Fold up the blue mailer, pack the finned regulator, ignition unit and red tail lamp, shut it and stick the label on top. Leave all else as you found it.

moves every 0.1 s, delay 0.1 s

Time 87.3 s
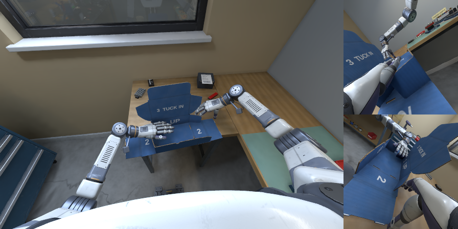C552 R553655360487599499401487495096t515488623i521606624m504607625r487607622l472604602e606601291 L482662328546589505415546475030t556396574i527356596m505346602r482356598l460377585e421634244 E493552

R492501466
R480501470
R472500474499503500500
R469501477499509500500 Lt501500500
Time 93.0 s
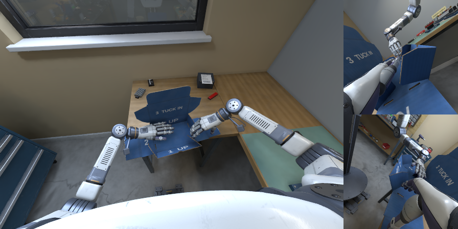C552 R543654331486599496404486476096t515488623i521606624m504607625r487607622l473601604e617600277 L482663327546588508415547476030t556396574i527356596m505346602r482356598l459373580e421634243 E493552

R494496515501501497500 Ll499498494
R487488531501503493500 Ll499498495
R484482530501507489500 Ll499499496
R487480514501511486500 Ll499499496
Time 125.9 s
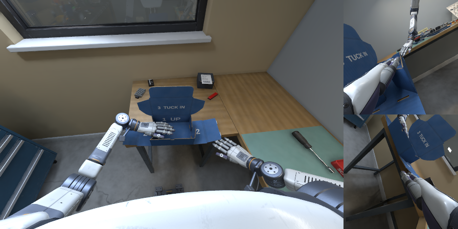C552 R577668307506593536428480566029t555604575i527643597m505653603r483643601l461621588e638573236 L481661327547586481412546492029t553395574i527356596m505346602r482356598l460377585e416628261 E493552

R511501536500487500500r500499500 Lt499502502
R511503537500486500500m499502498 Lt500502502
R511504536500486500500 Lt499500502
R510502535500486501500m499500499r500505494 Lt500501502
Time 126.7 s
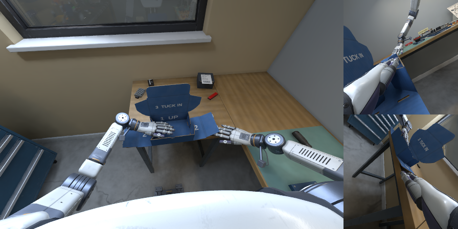C552 R582665327493595531411480541029t555604575i527643597m504652604r483642602l460621588e636579243 L481662327547586481412546492028t549394574i527356596m505346602r482356598l460377585e416628261 E493552

R496487502494498503500
R498495502 Lt500502502
Lt500502502
Lt499501502
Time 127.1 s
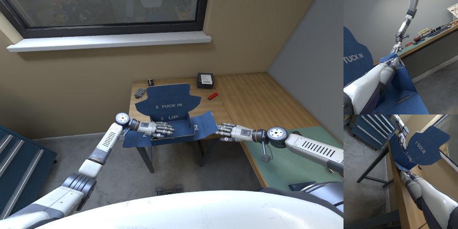C552 R581661327489596524411480540028t555604575i527643598m504652603r483642602l460621588e637574247 L481662327547586480412546491028t551395574i527356596m505346602r482356598l460377585e416628261 E493552

Lt499500502
Rm500502498 Lt498500502
R495497507498498501500m501502498
R487491517496494502500m501502499e495517510 Lt498501503
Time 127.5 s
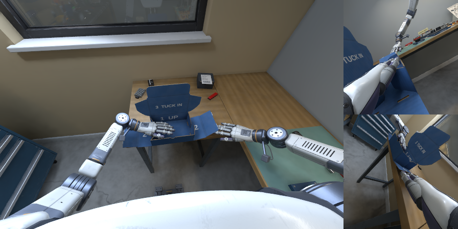C552 R581661327489596524411480540029t555604575i527643598m503652602r483642602l460621588e637575247 L481662327547586480412546492028t552394573i527356596m505346602r482356598l460377585e417628261 E493552

R480484526493491503500i500501499e491526517
R476482527492491503500i500502498m501502498
R473482521492493503500i500502497 Lt498501503
R469484509492496503500 Lt499502503
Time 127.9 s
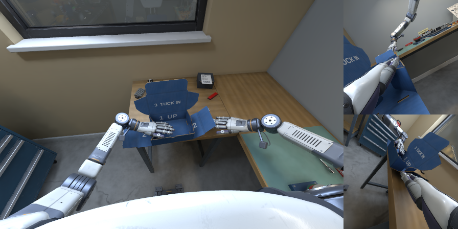C552 R573654335483598514407479531029t555604575i527643598m505654601r483642602l460621588e634582253 L481661327547586481412547492028t551394573i527356596m505346602r482356598l460377585e416628261 E493552

R467485500493498502500i500502497
R465487497m500501499
R471491498i501501499 Lt502503503
R483495500m500500501 Lt502502503
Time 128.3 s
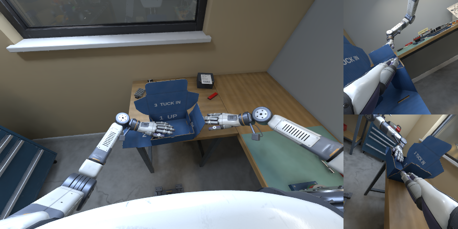C552 R560648334481598506407479530031t555604575i526644596m505655600r483642602l460621588e632586259 L481661327547586481412546492028t549394573i527356596m505346602r482356598l460377585e416628261 E493552

Lt501502503
R499501502m500499501
hold
hold
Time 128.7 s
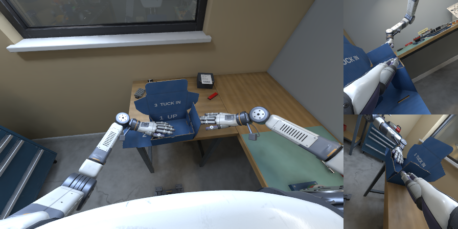C552 R558647334481598507407479530030t555604575i527644596m505654602r483642602l460621588e631587260 L481661327547586481412546492028t549394574i527356596m505346602r482356598l460377585e416628261 E493552

hold
R498501502
Ri501500500
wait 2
Rt502499500i500499502r499504495l500503496
Rt517483510i498492510m499494506r499503496l500502498 Lt501502504
Rt522455528i496480518m499484514r501496504l501501499
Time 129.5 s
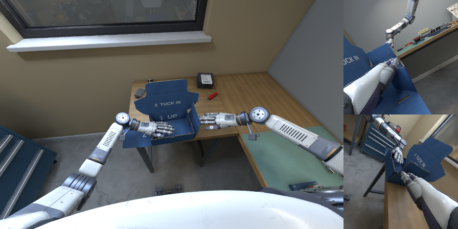C552 R557647334480598507407479530031t557603575i527643598m505654602r483642601l461622587e631587260 L481661327547586481412546492028t549394574i527356596m505346602r482356598l460377585e416628261 E493552

Rt503428542i496472521m499471519r503481515l505493508
Rt460413539i496473516m500467514r504474517l508489511 Lt502503503
Rt445432522i498482509m501473508r503475512l508488511 Lt504504503
R499501503t455459504i499491504m501482503l505493506 Lt504504504
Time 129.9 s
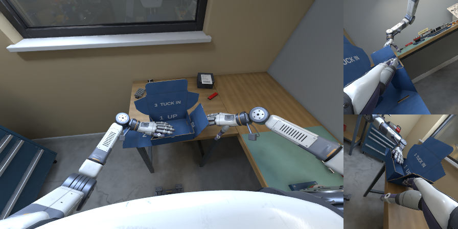C552 R558647334480598507407479530082t550517624i521611622m503618623r486618620l467613596e631587260 L481661327547586481412547492027t548394574i527356596m505346602r482356598l460377585e416628261 E493552

Rt478480497m501489502r501493501l503494504 Lt503503504
Rt491491498m500493502l502495503 Lt501502504
Rt495496499m500496501
Rt498499499m500499500 Lt501502503
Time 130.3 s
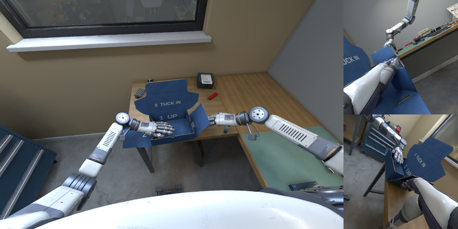C552 R557647334480598507407479530096t517488623i521606624m504602626r488607622l472602603e631587260 L481661327547586480412546492028t549394574i527356596m505346602r482356598l460377585e417628261 E493552

Rm500501500
R499500504500498501500t500507501i500487501m500493499r500492500l500492504
R496496510500492504500t500518501i500483501m500489499r500488500l500489505 Lt502503503
R493493516501486508500t500517501i500486500m500489499r500489500l500489504
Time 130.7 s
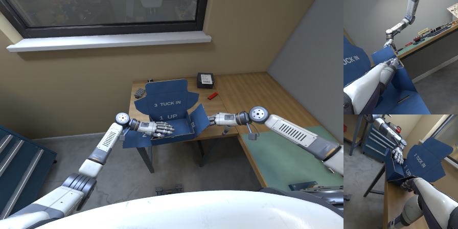C552 R557647335479598506407478529089t515493624i521597625m504597626r488602622l473596607e631587260 L481661327547586481412547492028t548394574i527356596m505346602r482356598l460377585e416628261 E493552

R491491520501484510500t500514500i500487500m500488500r500489500l500489502
R491491521501483510500t500513500i500487500m500488500r500489500l500488500
R491490520501484510500t500514500i500487500m500488500r500489500l500489500 Lt502502504
R490491517501485509500t500511500i500488500m500488500r500489500l500490500 Lt501502504
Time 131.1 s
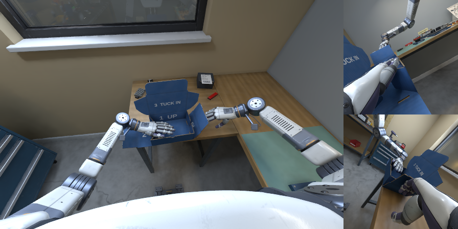C552 R554643341465594502406465507052t515513624i521579625m504581625r488586622l473580609e624597267 L481661327547586480412546492028t549395574i527356596m505346602r482356598l460377585e416628261 E493552

R490492511500489508500t500509500i500496500m500494500r500488500l500495500
R490493506499493507500t500502500i500496500m500495500r500489500l500497500 Lt502503503
R490494503499496506500t500502500m500497500r500494500
R490494502499497506500t500503500m500499500r500496500
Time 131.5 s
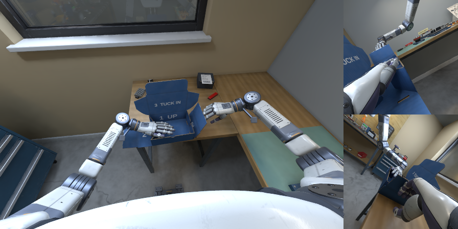C552 R550639344455589497411455494033t515522624i521571625m504571625r488572622l473573609e617602275 L481661327547586481412547492028t548394574i527356596m505346602r482356598l460377585e416628261 E493552

R490495502499497506500t501514497i500493499m500497499
R490495502499496506500t502523493i500488497m500494498 Lt501502503
R489495502499496506500t499497501i500502501m500500501
R489495502499497506500m500503501
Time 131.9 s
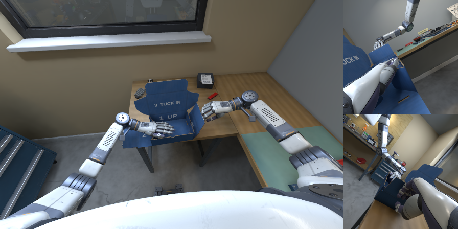C552 R546636344448585493416447490009t517539620i521561623m504565624r488570622l473572609e614604277 L481661327547586480412546492028t549394574i527356596m505346602r482356598l460377585e416628261 E493552

R489495502499497506500m500505501
R489495502499497506500i500502500m500504501e494502506
R490495502499497505500
R489495501499498504500
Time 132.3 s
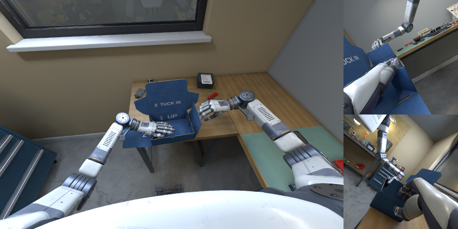C552 R542634344441580490421440487030t514525625i521569626m504570625r488569622l473572609e611606279 L481661327547586480412546492028t549394574i527356596m505346602r482356598l460377585e416628261 E493552

R488495501500499503500
R488496501500500502500
R488496500499500502500
R488497500499500502500
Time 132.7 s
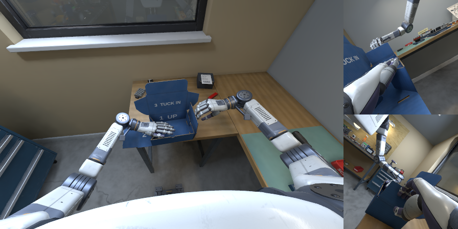C552 R537632344438578489423437486030t514525625i521569626m504570626r488569622l473572609e609607280 L481662327547586480412546492028t549394574i527356596m505346602r482356598l460377585e416628261 E493552

R487498500
R487500500m499501500
R487501500
R486503500500500498500
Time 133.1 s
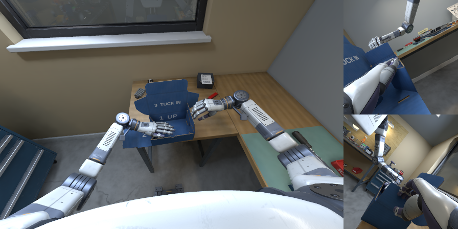C552 R533631343437577489424436487030t514525625i521569626m504570626r488569622l473572609e608608280 L481662327547586480412546492028t549394574i527356596m505346602r482356598l460377585e416628261 E493552

R482505499501500492500
R479507499502500486500 Lt501502504
R481508499503500482500m501500500
R486508500503500480500
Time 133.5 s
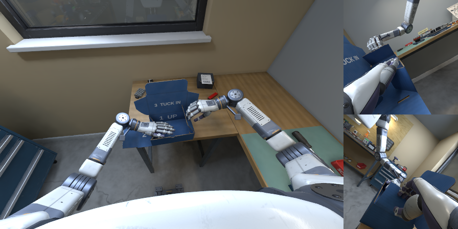C552 R526632342447584490417446485030t514524625i521569625m503570626r488569622l473572609e607608282 L481662327547586480412546492028t549394574i527356596m505346602r482356598l460377585e416628261 E493552

R490508501504500479500m501499500
R492508501504500479500m500499500 Lt503503503
R494509501503500479500 Lt504504503
R495511502503500480500e497488516
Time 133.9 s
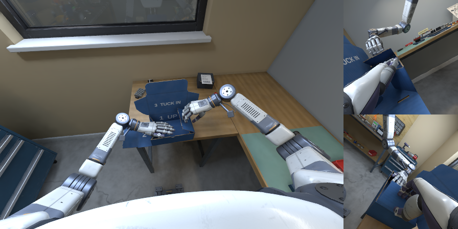C552 R524635341473596495405472483030t514524625i521569625m504570625r488569622l473572609e608603287 L481662327547586481412547492027t548394574i527356596m505346602r482356598l460377585e416628261 E493552

R499518503503500484500
R502526503502500489500 Lt502502504
R503531502501500494500 Lt503503504
R502532502500500496500 Lt500502503
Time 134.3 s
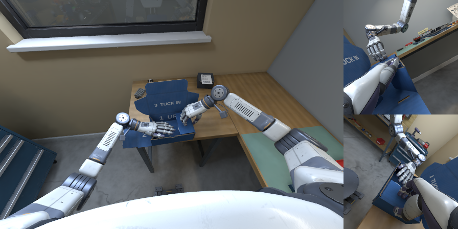C552 R524642341492600499402492482031t514524625i521570626m504570625r488569622l473572609e606600291 L481661327547586480412546492028t549394574i527356596m505346602r482356598l460377585e417628261 E493552

R501534502500500497500
R500531502500500497500
R500520502m500499500
R500508502
